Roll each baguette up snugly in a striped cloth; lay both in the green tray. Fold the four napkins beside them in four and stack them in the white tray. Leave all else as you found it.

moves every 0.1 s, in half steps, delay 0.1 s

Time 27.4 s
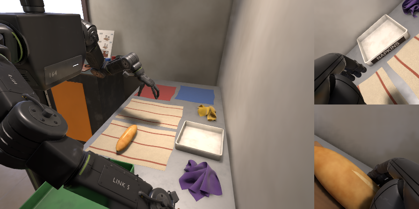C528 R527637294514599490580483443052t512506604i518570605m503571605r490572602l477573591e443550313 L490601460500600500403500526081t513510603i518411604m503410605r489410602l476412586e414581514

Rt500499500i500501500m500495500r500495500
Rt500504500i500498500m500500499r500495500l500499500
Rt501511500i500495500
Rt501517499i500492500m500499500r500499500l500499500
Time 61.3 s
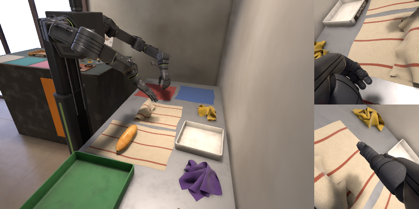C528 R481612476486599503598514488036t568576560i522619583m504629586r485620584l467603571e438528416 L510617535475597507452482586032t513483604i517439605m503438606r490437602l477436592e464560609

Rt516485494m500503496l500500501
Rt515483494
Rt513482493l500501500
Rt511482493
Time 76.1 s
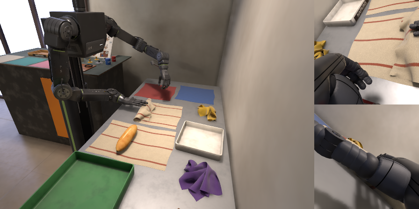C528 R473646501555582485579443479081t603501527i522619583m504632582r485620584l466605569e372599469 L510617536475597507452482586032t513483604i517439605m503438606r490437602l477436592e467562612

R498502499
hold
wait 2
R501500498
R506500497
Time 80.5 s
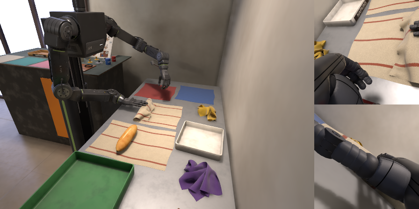C528 R473647501556582485579442479081t603501527i522620582m504632582r485622582l466605569e372599471 L510617536475597507452482586032t513483604i517439605m503438606r490437602l477436592e467562612

R516500493
R518500492501500505500
R520500493
R517500494501500505500
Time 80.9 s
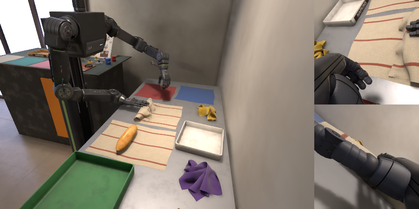C528 R475647500555582485579443479081t603501527i522621581m504632582r485622582l466605569e374599471 L510617536475597507452482586032t513483604i517439605m503438606r490437602l477436592e467562612

R515500495
R509500496502500504500
hold
hold
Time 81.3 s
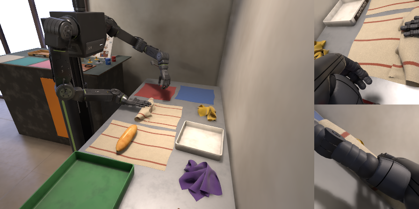C528 R478647499553583485581445479081t603501527i522621581m504632582r485622582l466605569e375600471 L510617536475597507452482586032t513483604i517439605m503438606r490437602l477436592e467562612

hold
R504500498501500503500
R508500498502500504500
R514498496501500505500
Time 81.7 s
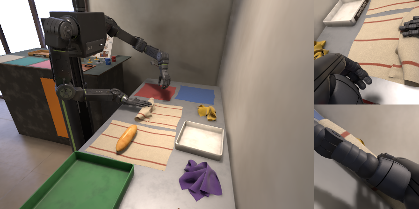C528 R478647499553584485581445478081t603501527i522621581m504632582r485622582l466605569e376600471 L510617536475597507452482586032t513483604i517439605m503438606r490437602l477436592e467562612

R516498496503500506500
R517498494503500506500
R517498494503500506500
R517498494503500506500
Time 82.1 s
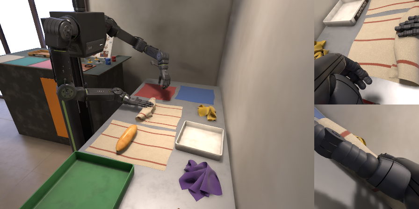C528 R481646499550585486582448478081t603501527i522620582m504632582r485622582l466606569e377600472 L510617536475597507452482586032t513483604i517439605m503438606r490437602l477436592e467562612

R515500495503500506500
R512500495
hold
hold
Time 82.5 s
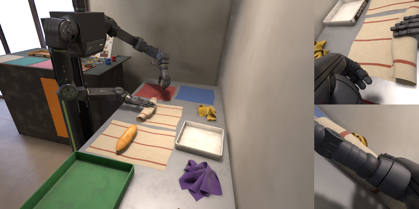C528 R484646498548587487584450477081t603501527i522620582m504632582r485621583l466606568e379600472 L510617536475597507452482586032t513483604i517439605m503438606r490437602l477436592e467562612

hold
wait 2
R501502498501500503500
R506502497501500505500e513500494
R512500495503500506500
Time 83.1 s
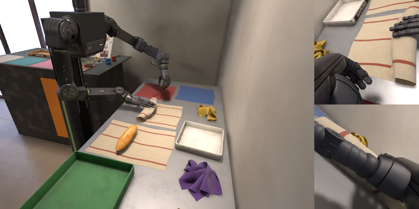C528 R484646498547587487584451477081t603501527i522620582m504632582r485621583l466606568e380600472 L510617536475597507452482586032t513483604i517439605m503438606r490437602l477436592e467562612

R515500495502500508500
R517500494504500509500
R517500494504500509500
R517500494504500509500
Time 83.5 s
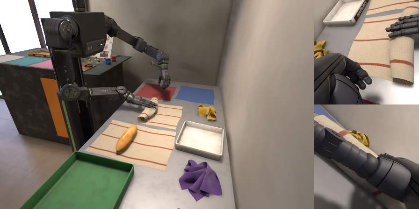C528 R486646497544589488586454477081t603501527i522620582m504632582r485621583l466606568e382600471 L510617536475597507452482586032t513483604i517439605m503438606r490437602l477436592e467562612

R516500496502500508500
R515502495502500508500
R512502495503498506500
hold
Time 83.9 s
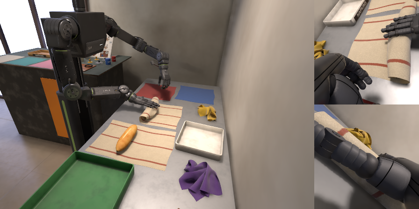C528 R489645496540591488588458476081t603501527i522620582m504632582r485621583l466606568e385600471 L510617536475597507452482586032t513483604i517439605m503438606r490437602l477436592e467562612

R504504498502500504500
Rl500499501
hold
hold
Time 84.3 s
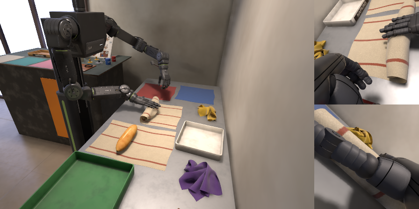C528 R490645496539591488588459476081t603501527i522620582m504632582r485620584l466606568e387600471 L510617536475597507452482586032t513483604i517439605m503438606r490437602l477436592e467562612

hold
R504504498502500504500
R508504498504500505500
R514504496505498508500
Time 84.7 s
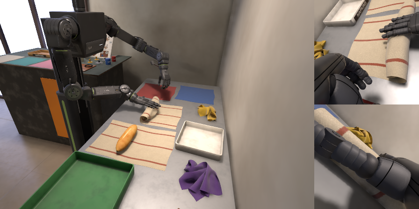C528 R490645496539592488588460476081t603501527i522620582m504632582r485620584l466606568e387600471 L510617536475597507452482586032t513483604i517439605m503438606r490437602l477436592e467562612

R515504495504498509500
R516506493506500510500l500500499
R516506493506500510500
R515506495506500510500i500499501l500501498
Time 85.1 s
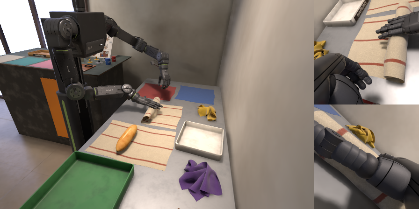C528 R493645496535593490590464476081t603501527i522620582m504632582r485620584l466606568e390600470 L510617536475597507452482586032t513483604i517439605m503438606r490437602l477436592e467562612

R515508495505500512500l499501498
R513508494506500510500
R510508494504500509500
Rl500500501
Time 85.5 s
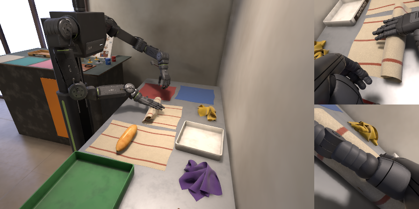C528 R495645495530595491592469476081t603501527i522619583m504632582r485621583l466607566e393599470 L510617536475597507452482586032t513483604i517439605m503438606r490437602l477436592e467562612

hold
R498502499503500502500
Rl500498503
Rl500497504
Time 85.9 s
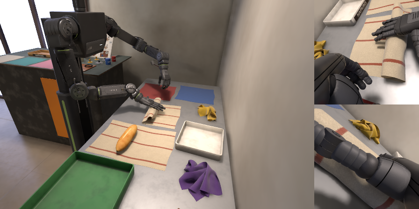C528 R496646495528596492593471476081t603501527i522619583m504632582r485621583l466607567e395599470 L510617536475597507452482586032t513483604i517439605m503438606r490437602l477436592e467562612

hold
Rl501498503
R500502500l501497504
R504504498502500504500
R508506498503500506500l500499501
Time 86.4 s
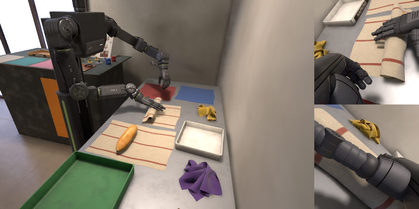C528 R496646495528596492593471475081t603501527i522619583m504632582r485620584l466604571e395599470 L510617536475597507452482586032t513483604i517439605m503438606r490437602l477436592e467562612

R511506497504500509500l499501499
R512506495504500509500l499501498
R512506495504500509500l499501499
R514502496504500509500l500501499
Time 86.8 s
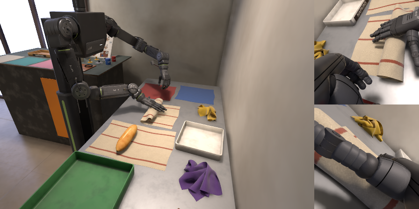C528 R498647494523597493594476475081t603501527i522619583m504632582r485620584l466605570e398599470 L510617536475597507452482586032t513483604i517439605m503438606r490437602l477436592e467562612

R512500495504500509500
R512500495504500509500l501500500
R512502495504500509500
R509502496l500499501
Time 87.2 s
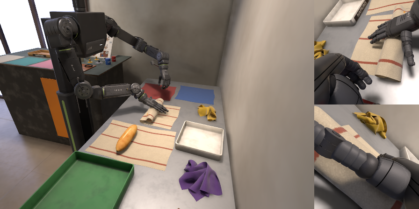C528 R500647494517598495595482475081t603501527i522619583m504632582r485620584l466605569e401598470 L510617536475597507452482586032t513483604i517439605m503438606r490437602l477436592e467562612

Rl500498502
hold
hold
hold
R498494499
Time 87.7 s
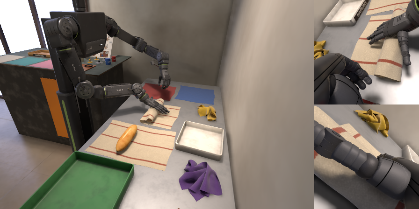C528 R501648493515599496595484475081t603501527i522619583m504632582r485620584l466603571e403597470 L510617536475597507452482586032t513483604i517439605m503438606r490437602l477436592e467562612

R498488499
R494482499499500497500
R487478502498500492500
R477480503496500486500
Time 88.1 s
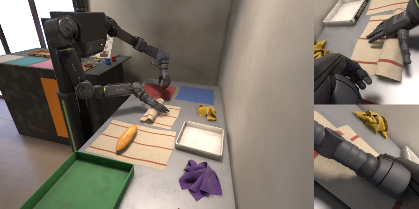C528 R501646493516599496595484475081t603501527i522619583m504632582r485620584l466603571e403597470 L510617536475597507452482586032t513483604i517439605m503438606r490437602l477436592e467562612

R468482507494500478500
R461488507491502472500e444510497
R453494509490502466500
R449498512490500462500
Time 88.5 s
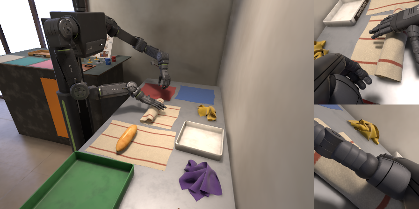C528 R496643494528596492592471475081t603501527i522619583m504632582r485620584l466603571e396599469 L510617536475597507452482586032t513483604i517439605m503438606r490437602l477436592e467562612

R449500512490500462500
R452500511491498464500
R459500511492498470500
R467500508495498476500
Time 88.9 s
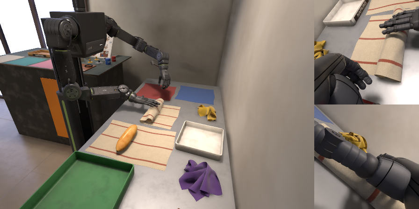C528 R489642496547587487584451477081t603501527i522619583m504632582r485620584l466603571e385600470 L510617536475597507452482586032t513483604i517439605m503438606r490437602l477436592e467562612

R477500507496500484500
hold
R493500500
hold
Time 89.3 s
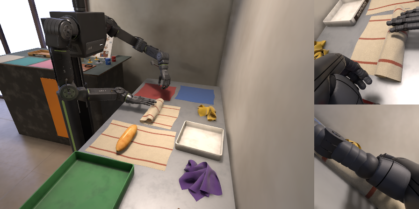C528 R486642497555582485579443479081t603501527i522619583m504632582r485620584l466603571e380600471 L510617536475597507452482586032t513483604i517439605m503438606r490437602l477436592e467562612

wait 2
R498504496
R501508491501500498500
R501516487
R502520485
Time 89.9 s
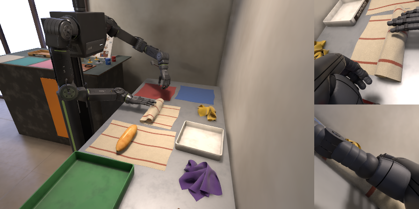C528 R486643497555582485579443479081t603501527i522619583m504632582r485620584l466603571e380600471 L510617536475597507452482586032t513483604i517439605m503438606r490437602l477436592e467562612

R501520487
R501516491
R499510495500498500500
R497508498
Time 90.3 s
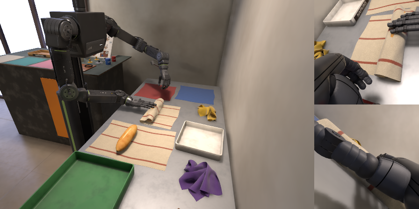C528 R486646494556582485579442479081t603501527i522619583m504632582r485620584l466603571e381600470 L510617536475597507452482586032t513483604i517439605m503438606r490437602l477436592e467562612

hold
R498504499
hold
hold
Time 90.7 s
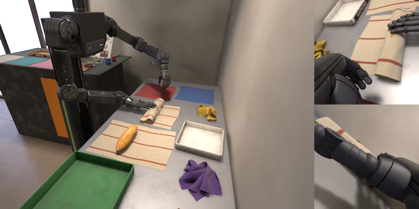C528 R486647494556581485579442479081t603501527i522621581m504632582r485622582l466603571e381600469 L510617536475597507452482586032t513483604i517439605m503438606r490437602l477436592e467562612

hold
R503502499
R508502498
R515502495
R517502494501500503500
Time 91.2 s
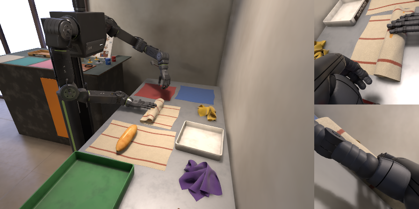C528 R487647494556581485579442479081t603501527i522621581m504632582r485622582l466603571e382600470 L510617536475597507452482586032t513483604i517439605m503438606r490437602l477436592e467562612

R520500493
R520500493502500504500
R520498493502500504500
R519498495502500504500
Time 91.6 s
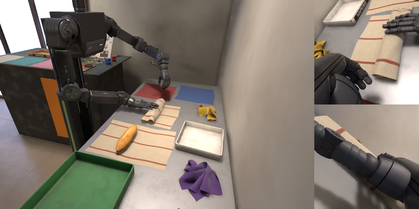C528 R491647493555582485579443479081t603501527i522620582m504632582r485621583l466604571e385600470 L510617536475597507452482586032t513483604i517439605m503438606r490437602l477436592e467562612

R520496493501500505500
R520496493
R517496494
R516496496501500503500
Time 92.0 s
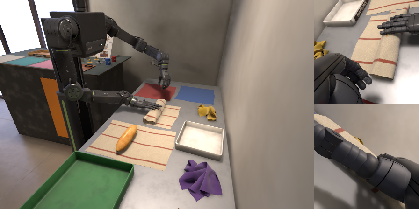C528 R494647492553584486581445478081t603501527i522619583m504632582r485620584l466604570e387600470 L510617536475597507452482586032t513483604i517439605m503438606r490437602l477436592e467562612

hold
hold
hold
hold
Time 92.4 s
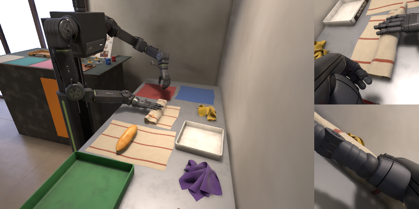C528 R496646492552584486581446478081t603501527i522619583m504632582r485620584l466603571e389600470 L510617536475597507452482586032t513483604i517439605m503438606r490437602l477436592e467562612

R504500498
R509500496501500503500
R515500495
R517498494501500505500
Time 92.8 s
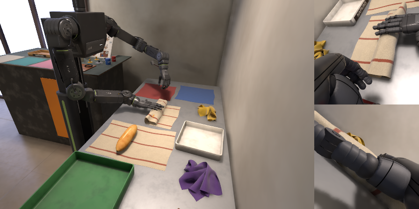C528 R497647491551585487582447478081t603501527i522619583m504632582r485620584l466603571e390600471 L510617536475597507452482586032t513483604i517439605m503438606r490437602l477436592e467562612

R520498493
R521496492501500505500
R521498492501500505500
R521498492501500505500
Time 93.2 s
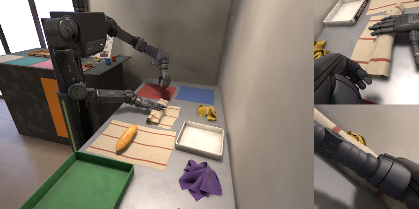C528 R501646491549586487583449478081t603501527i522619583m504632582r485620584l466603571e393599471 L510617536475597507452482586032t513483604i517439605m503438606r490437602l477436592e467562612

R521500492501500505500
R520500493503500506500
R520500493
R516500496501500505500
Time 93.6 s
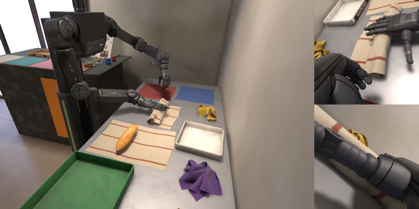C528 R505646489546588488585452477081t603501527i522619583m504632582r485620584l466603571e397599471 L510617536475597507452482586032t513483604i517439605m503438606r490437602l477436592e467562612

R509500496
hold
hold
hold
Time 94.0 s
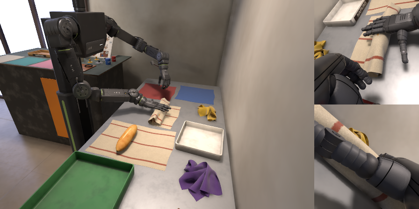C528 R506646489545589488586454477081t603501527i522619583m504632582r485620584l466603571e399598471 L510617536475597507452482586032t513483604i517439605m503438606r490437602l477436592e467562612

R504502498502500501500
R509504496501500503500
R515506495501500505500
R517506494503500506500
R520508493503500506500
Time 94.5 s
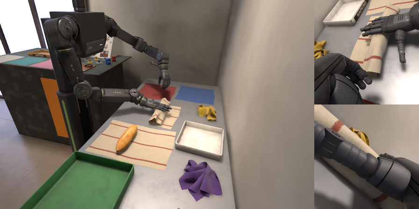C528 R508646489544589488586455477081t603501527i522619582m504632582r485620584l466603571e401598471 L510617536475597507452482586032t513483604i517439605m503438606r490437602l477436592e467562612

R521510492503500506500
R521512492502500508500
R521514492502500508500
R522506494502500508500
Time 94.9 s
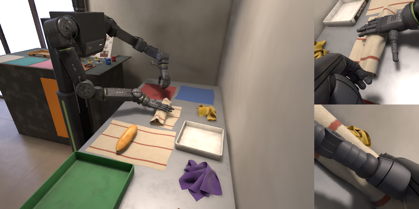C528 R511647488541591489588458477081t603501527i522619583m504632582r485620584l466603571e405597471 L510617536475597507452482586032t513483604i517439605m503438606r490437602l477436592e467562612

R516506493502500508500
R513504494503500506500
R512506495503500506500
R509506496
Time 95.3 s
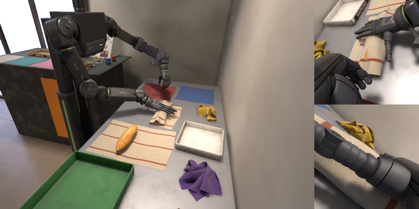C528 R515648487537592490589462476081t603501527i522619583m504632582r485620584l466604571e409595471 L510617536475597507452482586032t513483604i517439605m503438606r490437602l477436592e467562612

hold
hold
hold
hold
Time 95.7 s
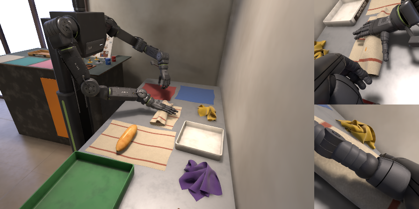C528 R516648487535593491590464476081t603501527i522619583m504632582r485620584l466603571e411595471 L510617536475597507452482586032t513483604i517439605m503438606r490437602l477436592e467562612

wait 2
R499502497
R499498497
R496490500498500499500e496500491
R487480502498500496500e488502488
R472474504498500492500
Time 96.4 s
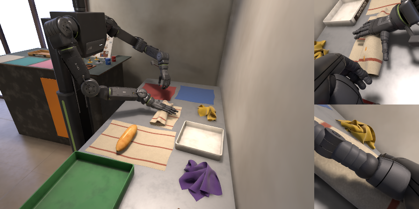C528 R516647487535593491590464476081t603501527i522619583m504632582r485620584l466603571e411595470 L510617536475597507452482586032t513483604i517439605m503438606r490437602l477436592e467562612

R455474509497500489500
R436482514497500485500
R422488519495500481500
R413494521494500478500
